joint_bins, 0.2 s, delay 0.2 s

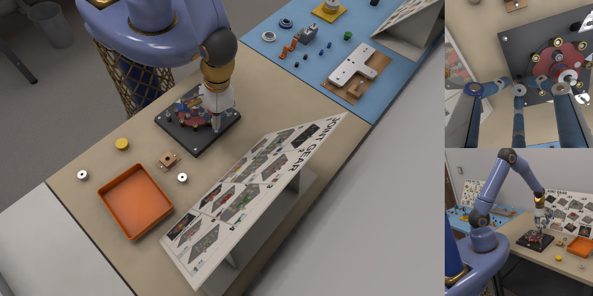R joints 23 30 8 114 -8 37 -144, 458 -122 925, -2 -1 -100, -71 71 0, 35, tips 0 -25 146, 22 12 147, -22 12 147. Torso joints 583. Base. Camera 736 -418 1517, -30 36 -88, 73 68 3

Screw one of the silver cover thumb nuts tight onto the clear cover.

128 128 128 128 128 128 127 62 128 128 128 128 128 128 128 128 128 128 128 128 128
